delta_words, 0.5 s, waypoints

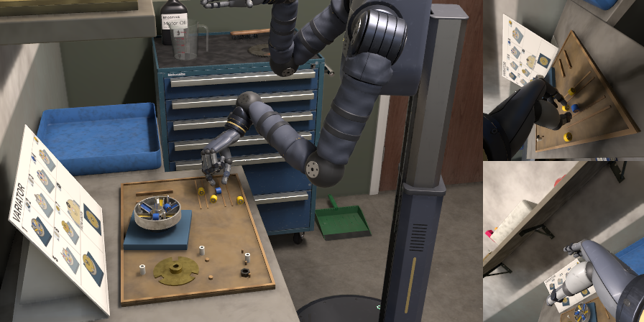R -36 350 1509, -32 11 -94, -94 -19 30, 96, tips 15 -12 123, 21 106 124, 4 106 125, -13 107 122, -28 104 102. L -65 819 1424, 10 89 -44, 95 5 31, 7, tips 15 -31 124, 16 -62 125, 7 -44 74, -10 -40 66, -21 -39 60. Camera 1769, 0 47 88, 100 0 0

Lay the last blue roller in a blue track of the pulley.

R right 0 L left 2 down 20 away 1 ccw 1 open 5t500504500i499496500m500500500r500500499l500500500
